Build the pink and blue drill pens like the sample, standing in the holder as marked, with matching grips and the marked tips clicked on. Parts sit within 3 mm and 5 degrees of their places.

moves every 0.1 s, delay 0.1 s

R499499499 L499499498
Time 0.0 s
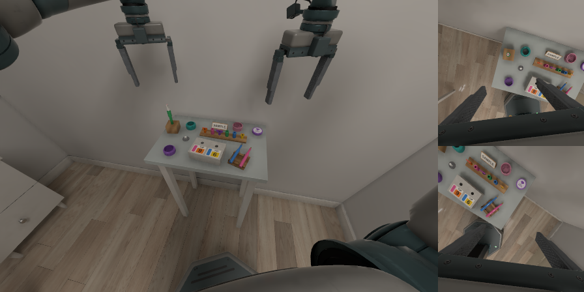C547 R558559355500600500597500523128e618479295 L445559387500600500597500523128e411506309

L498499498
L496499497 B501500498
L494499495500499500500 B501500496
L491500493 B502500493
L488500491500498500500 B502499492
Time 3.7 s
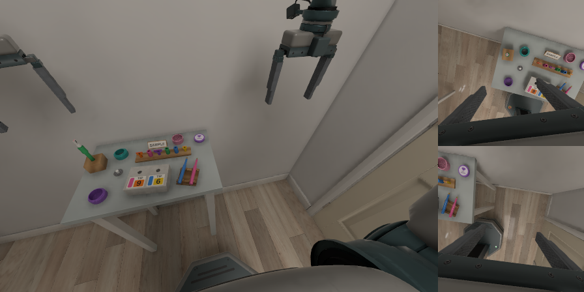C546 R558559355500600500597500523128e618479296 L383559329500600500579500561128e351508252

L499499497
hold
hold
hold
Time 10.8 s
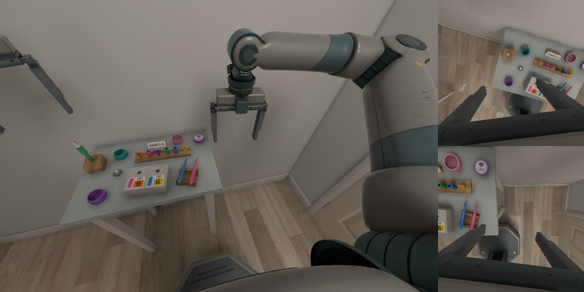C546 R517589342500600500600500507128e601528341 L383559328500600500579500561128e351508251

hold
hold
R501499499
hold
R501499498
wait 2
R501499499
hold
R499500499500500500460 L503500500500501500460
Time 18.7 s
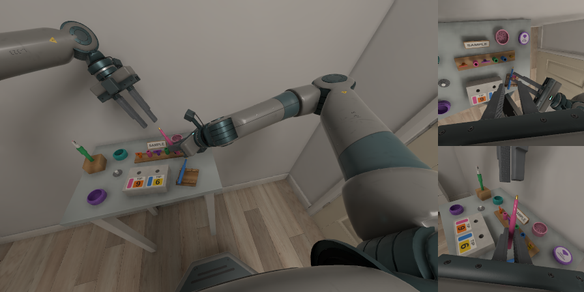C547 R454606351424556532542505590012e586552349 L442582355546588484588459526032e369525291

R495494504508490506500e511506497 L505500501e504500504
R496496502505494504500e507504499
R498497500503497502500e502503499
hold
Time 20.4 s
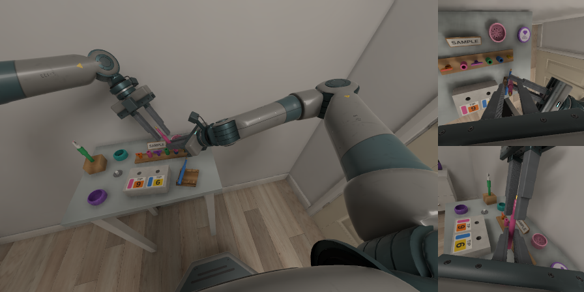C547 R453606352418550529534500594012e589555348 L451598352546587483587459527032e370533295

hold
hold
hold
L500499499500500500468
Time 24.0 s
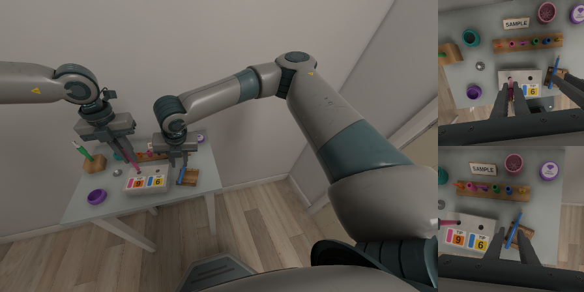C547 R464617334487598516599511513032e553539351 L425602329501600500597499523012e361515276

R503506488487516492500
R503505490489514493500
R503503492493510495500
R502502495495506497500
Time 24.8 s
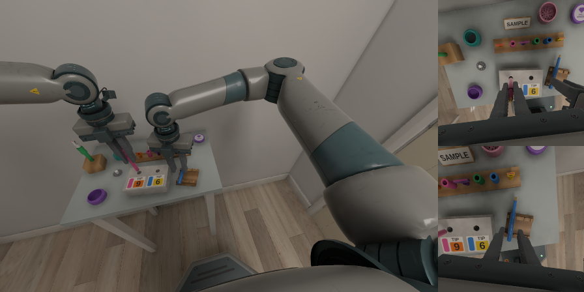C547 R465619330500600500600500491032e547542351 L425602329500600500597500523012e361515276

hold
hold
R501507499 L501507499
R501514499500499500500 L501515499
R501521499 L501521499
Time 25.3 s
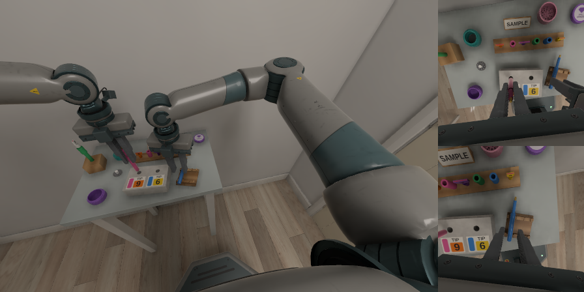C547 R465619330500600501600500491032e546542351 L425603329500600500597500523012e361515276

R501523500 L501522499
R501521500e497512500 L501521499
R501517500 L501521499e502510508
R501511499 L501520499
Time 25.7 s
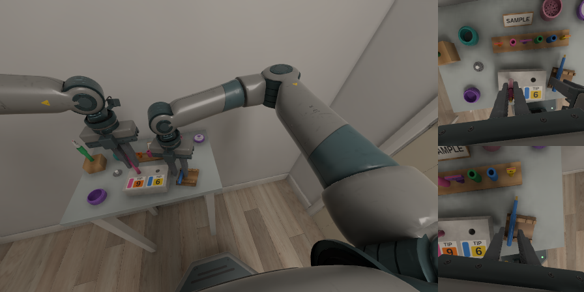C547 R465626330500600500600500491032e546546351 L425609329500600500597500523012e361519278

L501518499
L501513499
hold
hold
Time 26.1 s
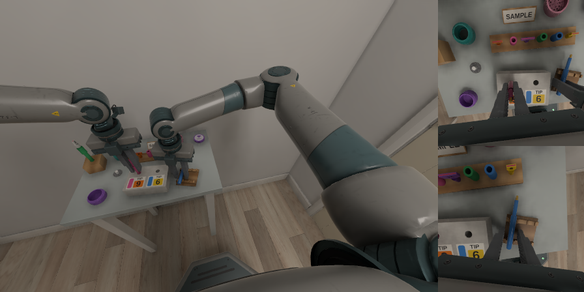C547 R465630330500600500600500491032e545547351 L425616329500600500597500523012e361522279

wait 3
R501499500
hold
R501499501
hold
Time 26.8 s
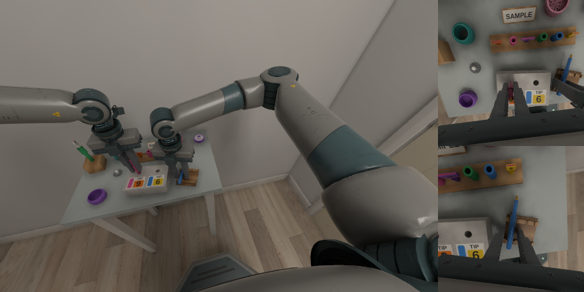C546 R465630330500600500600500491032e545548352 L425616329500600500597500523012e360522280

hold
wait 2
L501501499
R501499500500500500468 L501500499500500500520
hold
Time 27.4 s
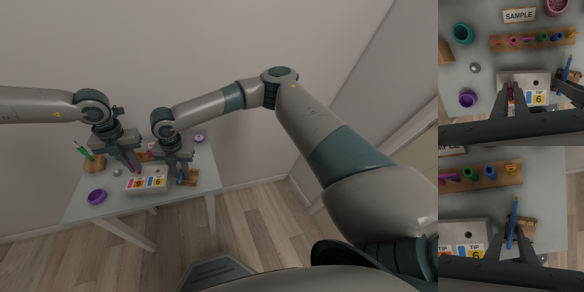C546 R465630330500600500600500491032e545548352 L425616329500600500597500523012e360522280

hold
hold
R501497499 L501497499
R501486499 L501493499
R501475501 L501488499
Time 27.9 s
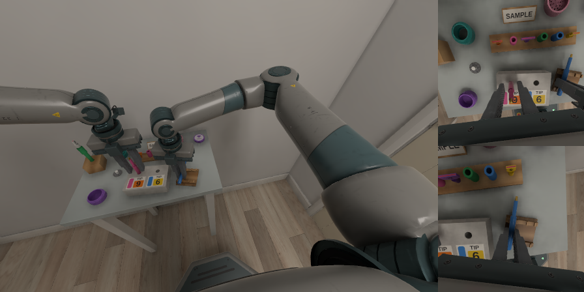C547 R465629330500600500600500491012e546547351 L425616328500600500597500523032e360522279

R499471504504495502500 L501482500
R498474508507491505500 L502477500
R496481510511486507500 L502472499
R496487511513483509500 L501468499e504484495
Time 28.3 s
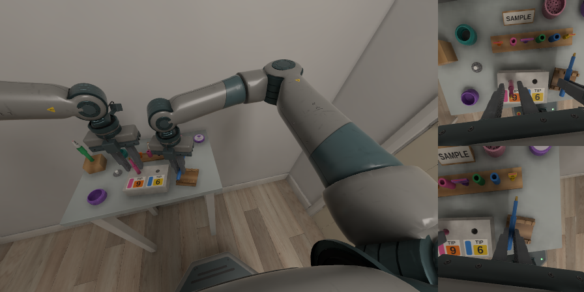C547 R464622331498600503600502495012e547543351 L425612329500600500597500523032e360520278

R495490512514482510500 L501465499
R495491512515482510500 L501464500
R495491513515482510500 L504464503
R494491513515481510500 L506467506499500499500
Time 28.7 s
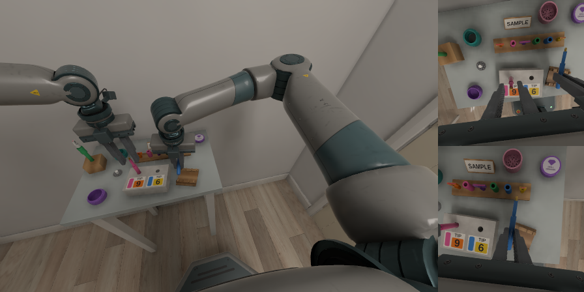C547 R463618335486598516598511515012e551540351 L425601329500600500597500523032e361514276

R494491513515481510500 L508472511498500496500
R494491512515481510500 L511478513497500492500
R494491512515482510500 L513484516496500490500
R494491511515482510500 L515488519496500488500e504507511
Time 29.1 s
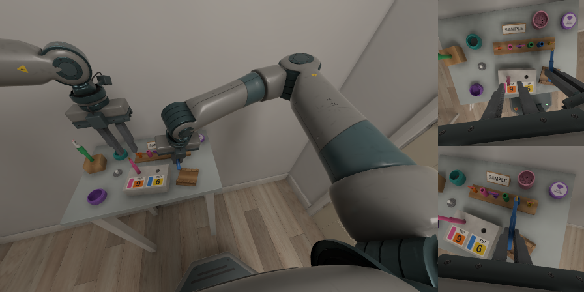C547 R460616340472592528591517537012e557540352 L427592332504600499597497523032e362512276

R494490511515482510500 L516490521496500488500
R494490511515481510500 L516491522496500488500
R494490511515481510500 L516491522496500488500
R494490511515481509500e530509499 L516491522496500488500
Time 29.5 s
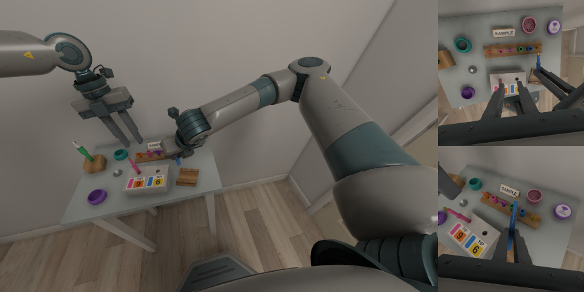C547 R458613344456583535580518557012e565542352 L431589338517598494596485524032e363514279

R494490510515482509500e528510498 L517491522496500488500
R494490510514482510500e530510497 L517490522497500488500
R494489509514482510500e530515496 L516491521497500488500
R494489509514481510500e532516496 L515490521497500488500e510513518
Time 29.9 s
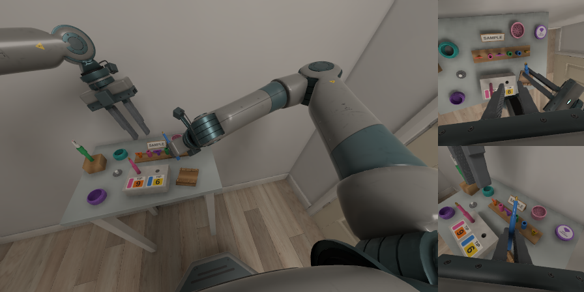C547 R456610348439570537562514577012e576546351 L437586346531594488593472525032e366519285

R495490508515481510500e532517495 L514492519497500489500
R495489508515482510500 L512492517497500491500
R496491507513484509500 L510494513498500492500
R497492506511487507500 L509495510498500494500
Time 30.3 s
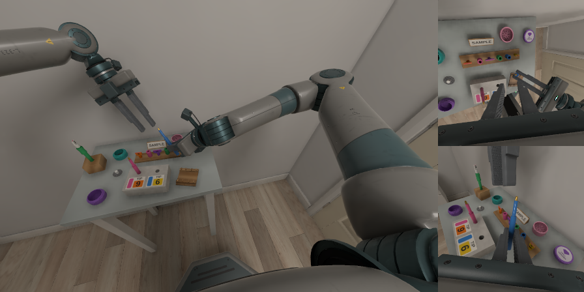C547 R454607351425557533544506589012e585551349 L441583352542590485589463526032e369522290

R498494504508490505500 L506496508499500495500
R498496501505493504500 L505496505
L503497503
L502498501500500499500
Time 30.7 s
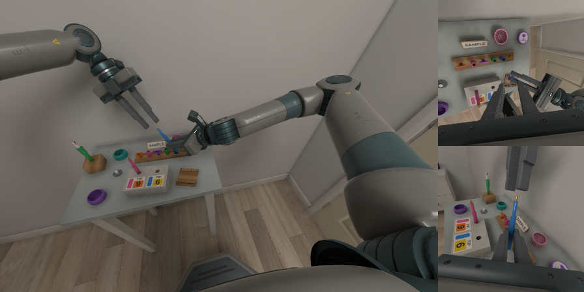C547 R453605352419551529534501594012e589552348 L443582355546587483587459526032e370524291

hold
hold
hold
hold
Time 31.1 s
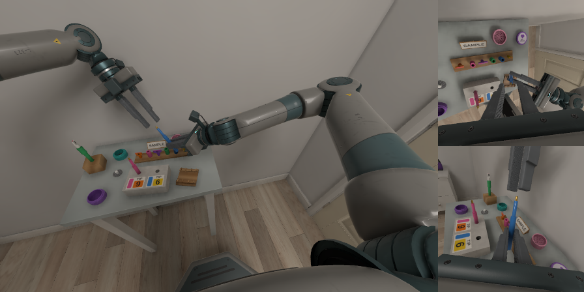C547 R453605352418549529533500594012e589553348 L443582355547587483587458526032e370524292

hold
R500499498
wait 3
L506509497
R500499499 L512519495
L516527493
L517530493
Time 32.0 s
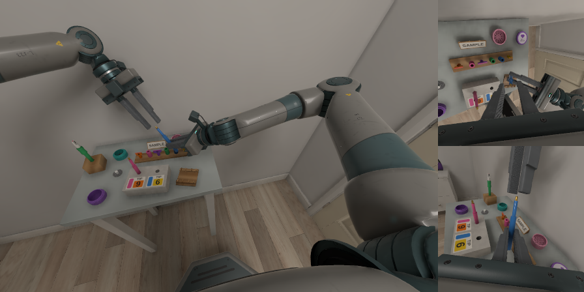C547 R453605352418549529533500594012e589553348 L444584355547587483587458526032e370525292

L517529493e504512508
L516528493e504510507
L515525494
L512521495
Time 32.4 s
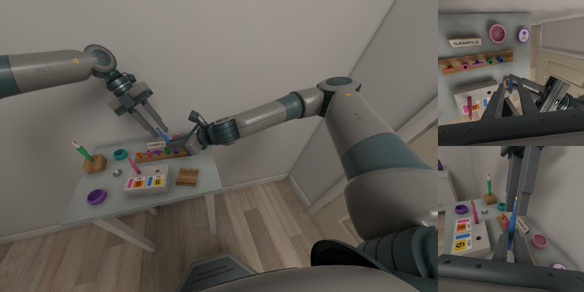C547 R452605352418549529533500594012e589553348 L450595353547587483587458526032e371529294

L509514496500499500500
L505507497
hold
hold
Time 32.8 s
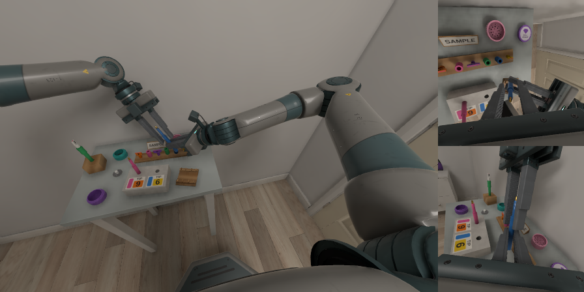C547 R452605352418549529533500594012e589553348 L453600352547587483587458527032e371531295

L500499499
L500499499500500500468
hold
hold
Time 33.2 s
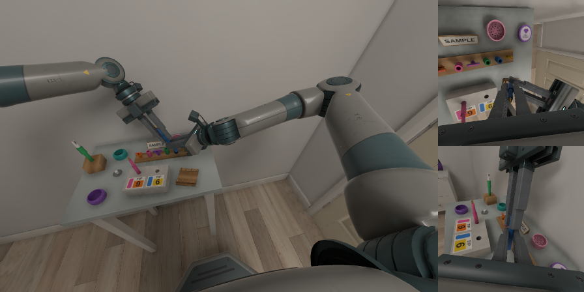C547 R453605352418549529533500594012e589553348 L453600352547587483587458527012e371531295

hold
R500499499500500500520
hold
hold
hold
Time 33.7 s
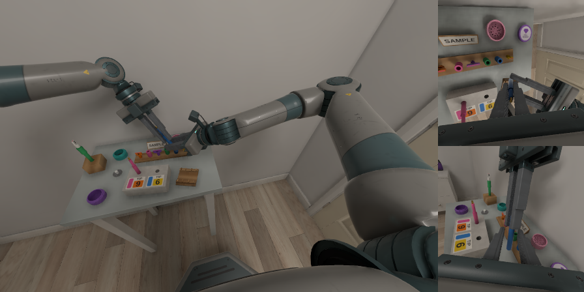C547 R452605352418549529533500594032e589553348 L453600352547587483587458527012e371531295

R506496497
R515490494
R529484495500501498500 L499499496501500503500
R543479499498504495500 L496500489502500507500
R554477506496507491500e537446482 L492501481504500512500
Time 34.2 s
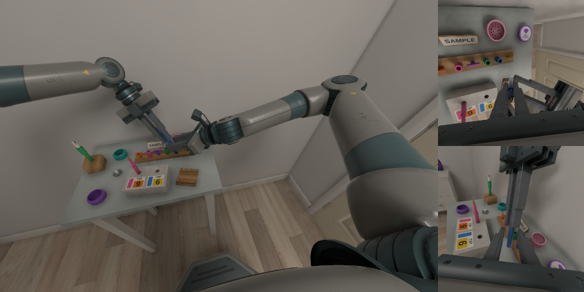C547 R456603351418550529533500594032e593551347 L453600352547587483587458527012e371531294

R560477512494509488500 L488503472506500517500
R562476516492510485500 L485503467508500521500
R564477518492511484500 L483504464508500523500
R564477519491511484500e528433465 L483503464508500523500
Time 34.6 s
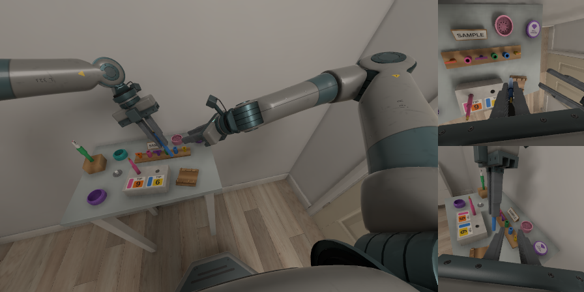C547 R474596354427560532541501591032e605534340 L449601345532594489592471525012e370524291

R565477519492512484500e526441464 L483502466507500522500
R562477518492511485500e523450465 L486501471506500519500
R557479516493510486500 L489501478505500515500
R547483513494508488500 L493500485503500510500
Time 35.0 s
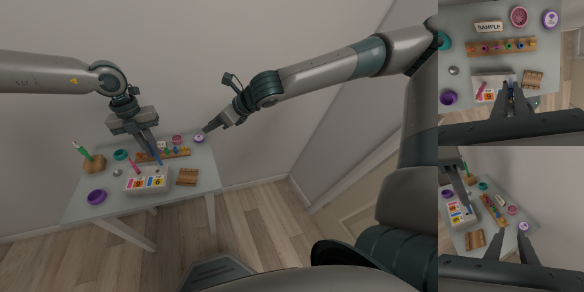C546 R496588361444575535553501585032e616512327 L443602334507600498597494523012e372511288

R535487510495506491500
R522491506497504493500
R512495503498503496500 L499499498
hold
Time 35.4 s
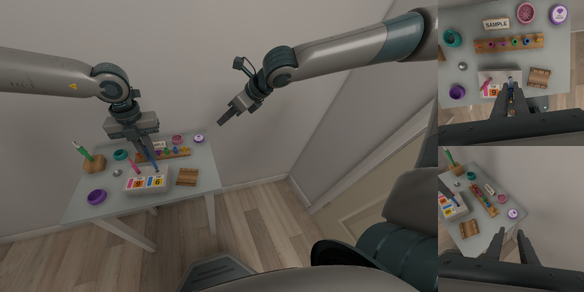C547 R507585364453582534559500581032e619508322 L442602331500600500597500523012e373509288

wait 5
L499500499
hold
hold
L499507498e502502503
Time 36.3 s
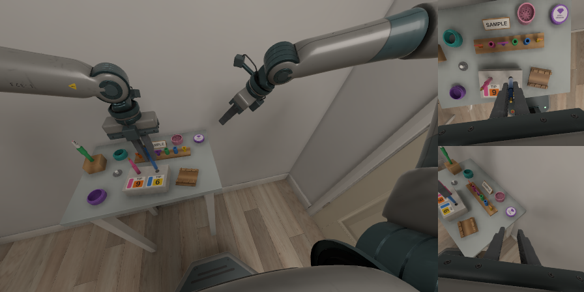C547 R508584364455582534560500580032e619508322 L442602331500600500597500523012e373509287

L499515498e502505505
L500521497
L500522498500501500500
L500521499
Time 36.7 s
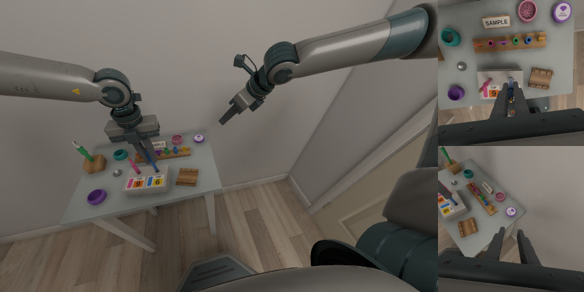C547 R508584364455582534560500580032e619508322 L442607331500600500597500523012e374511289

L500521499
L500520499
L500518498
L500512498
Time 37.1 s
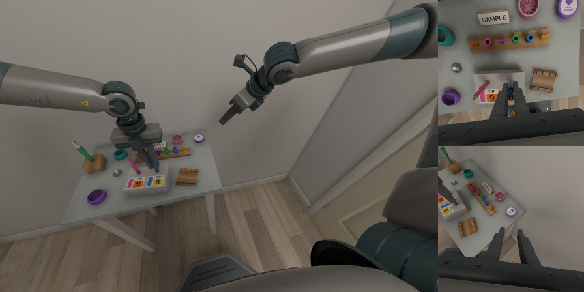C547 R508584364455582534560500580032e619508322 L442613331500600500597500523012e374514291

hold
hold
hold
hold
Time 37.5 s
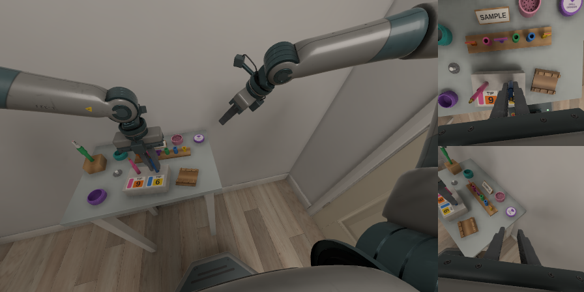C546 R508584365455582534560500580032e619508322 L442616331500600500597500523012e374515292

L499501499
L499500499500500500520
hold
hold
hold
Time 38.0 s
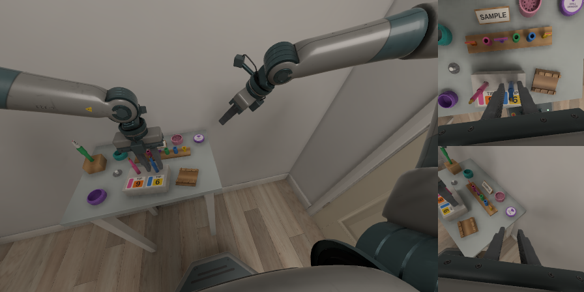C547 R508584364455582534560500580032e619508322 L442616330500600500597500523032e374515291

L500496499
L500486499
L500472499e501485492
L500454499e501476487
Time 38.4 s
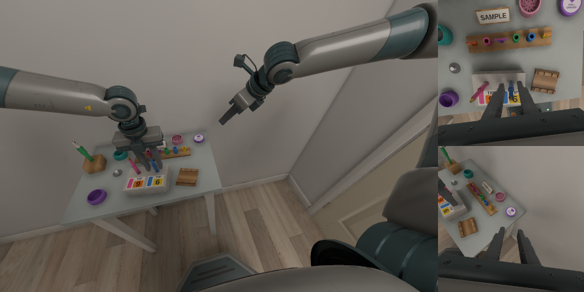C547 R508584364455582534560500580032e619508322 L442613330500600500597500523032e374514290

L500442500500499500504e501471483
L497444504500495500500e501474484
L493455509500489500500e501481488
L489471514500483500500e502488494
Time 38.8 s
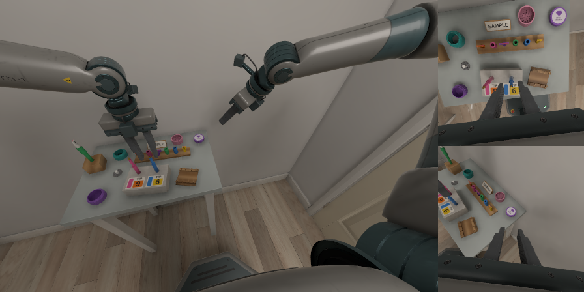C546 R508584364455582534560500580032e619508322 L441597331500600500597500525036e373506286

L487484517500478500500e502494498
L487494518500476500500e503498501
L487500519500474500500e503500503
L487504518500474500500e504502505
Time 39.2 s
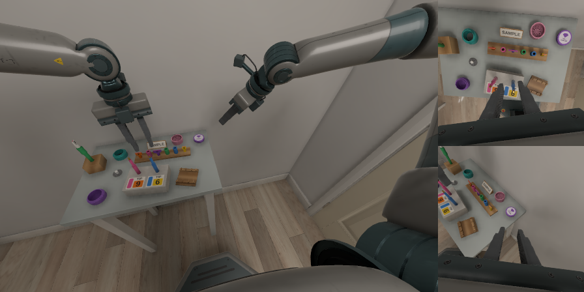C547 R508584364455582534560500580032e619508322 L437592338500600500587500550036e374503284

L487508518500474500500e503503506
L488512516500474500500
L488515515500474500500
L489517514501474500500
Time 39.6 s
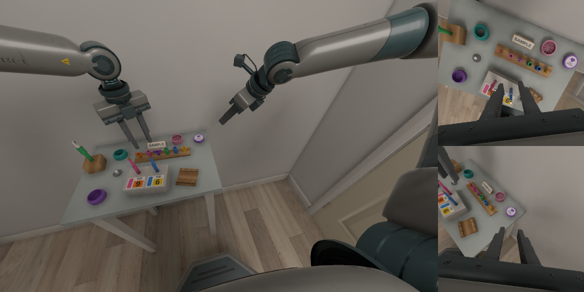C547 R508584364455582534560500580032e619508322 L434595343500600499571500570036e375504285

L490519513501474500500
L491520512501474500500
L491520512500474500500e506506510
L490520512500474500500e507506510
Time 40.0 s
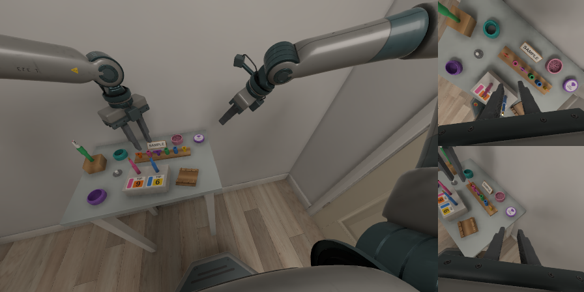C547 R508584364455582534560500580032e619508322 L430602348500600500545500589036e376507288

L491520512500475500500e503513511
L491520512501474501500e498521511
L490520512501474501500
L490520513501474500500
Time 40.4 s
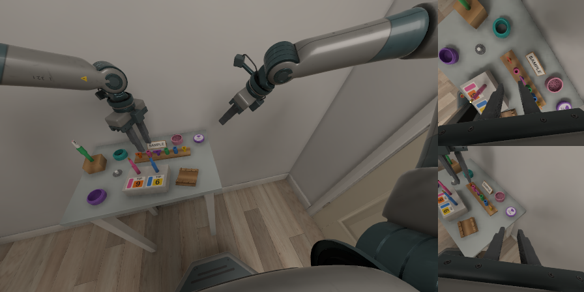C547 R508584364455582534560500580032e619508322 L427609352500600500518500598036e376511291

L490520513500475500500
L492518511500477500500e500518509
L492516510500479500500e498521508
L494512507501484500500e497518506
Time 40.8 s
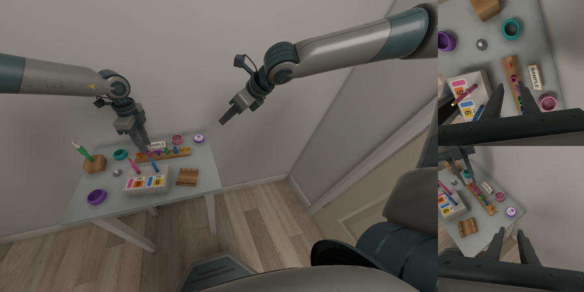C547 R508584364455582534560500580032e619508322 L424615356500600499492501600036e376516294

L496508505501489500500e498513504
L498504502
hold
L499500499500499500500
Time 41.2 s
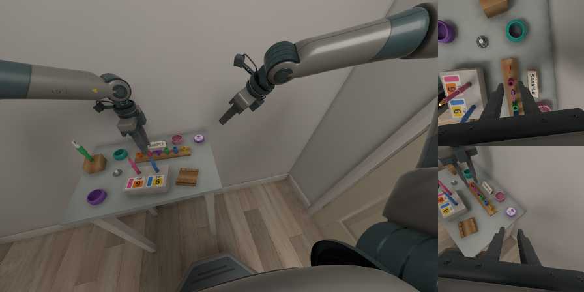C547 R508584364455582534560500580032e619508322 L423617357500600500482500598036e375519294

L500499499
hold
L500499499
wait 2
L500507499
L499514498
L499521498
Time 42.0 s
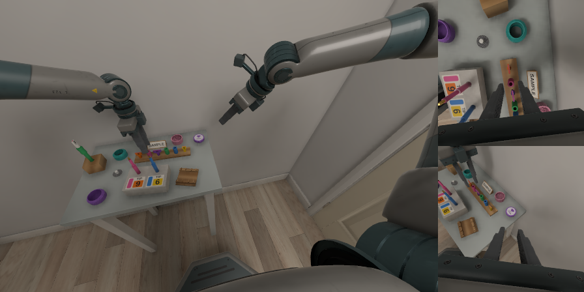C547 R508584364455582534560500580032e619508322 L423618358500600500482500598036e375520295

L499522498
L500521499
L500517499
L500511499
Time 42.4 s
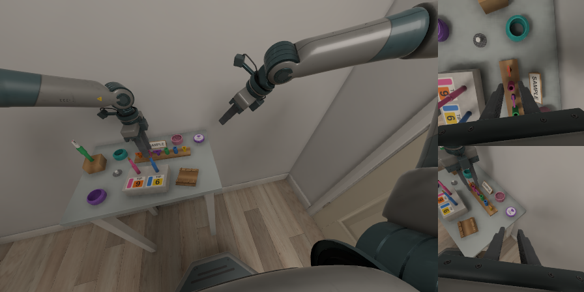C547 R508584364455582534560500580032e619508322 L423624357500600500482500598036e375523296

hold
hold
hold
L500499499500500500464
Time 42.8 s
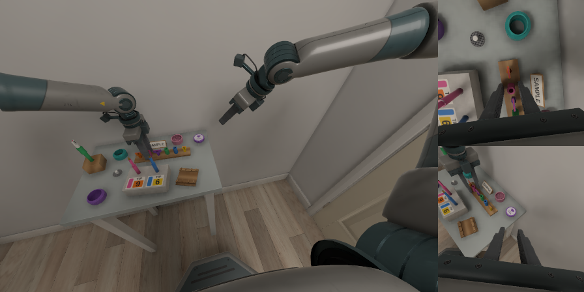C547 R508584364455582534560500580032e619508322 L423627357500600500482500598036e375525296

hold
hold
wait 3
L500497499
L500486499
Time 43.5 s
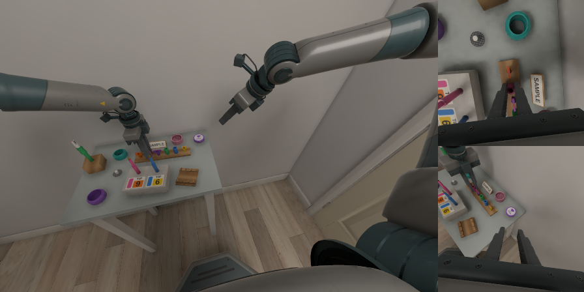C547 R508584364455582534560500580032e619508322 L423627357500600499482501598018e375525296

L500473498e501485495
L500456495
L500444489
L501438479500502500500
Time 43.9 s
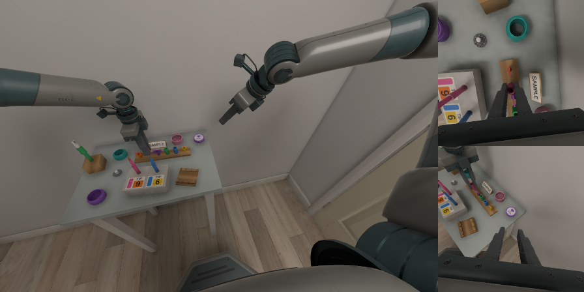C547 R508584364455582534560500580032e619508322 L423621357500600500482500598018e375521295

L502438468500503500500
L502441459500504500500e487467467
L502445454500504500500e487468465
L502453451499504500500e486473464
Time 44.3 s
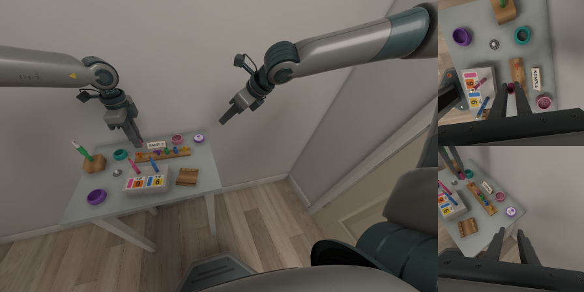C547 R508584364455582534560500580032e619508322 L424600347500600501485499599018e370507283

L502463450499503500500e486480466
L502477456499503500500e488488473
L501488464e490493480
L501495477
